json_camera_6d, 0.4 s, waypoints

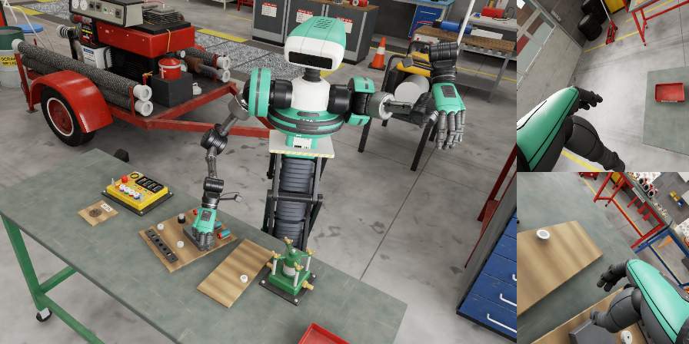R -188 267 1440, -8 83 55, -21 53 -82, 38, tips 14 21 124, 23 73 125, 6 74 125, -10 40 66, -21 39 60. L 477 -104 1055, -7 83 55, -7 -56 83, 96, tips 15 12 123, 21 -106 124, 4 -106 125, -13 -107 122, -28 -104 102. Base. Camera 1103, 7 -83 -55
{"right": {"position": [-0.188, 0.267, 1.440], "rotation": [0.975, 0.177, -0.134, -0.209, 0.529, -0.823], "gripper": 0.038, "thumb": [0.014, 0.021, 0.124], "index": [0.023, 0.073, 0.125], "middle": [0.006, 0.074, 0.125], "ring": [-0.010, 0.040, 0.066], "little": [-0.021, 0.039, 0.060]}, "left": {"position": [0.477, -0.104, 1.055], "rotation": [-0.995, -0.022, -0.100, -0.071, -0.558, 0.827], "gripper": 0.096, "thumb": [0.015, 0.012, 0.123], "index": [0.021, -0.106, 0.124], "middle": [0.004, -0.106, 0.125], "ring": [-0.013, -0.107, 0.122], "little": [-0.028, -0.104, 0.102]}, "base": [0.000, 0.000, 0.000]}

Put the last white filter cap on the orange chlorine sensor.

{"right": {"position": [-0.068, 0.346, 1.377], "rotation": [0.992, 0.118, -0.039, -0.097, 0.544, -0.833], "gripper": 0.038, "thumb": [0.014, 0.021, 0.124], "index": [0.023, 0.073, 0.125], "middle": [0.006, 0.074, 0.125], "ring": [-0.010, 0.040, 0.066], "little": [-0.021, 0.039, 0.060]}, "left": {"position": [0.477, -0.104, 1.055], "rotation": [-0.995, -0.023, -0.101, -0.071, -0.558, 0.827], "gripper": 0.096, "thumb": [0.015, 0.012, 0.123], "index": [0.021, -0.106, 0.124], "middle": [0.004, -0.106, 0.125], "ring": [-0.013, -0.107, 0.122], "little": [-0.028, -0.104, 0.102]}, "base": [0.000, 0.000, 0.000]}
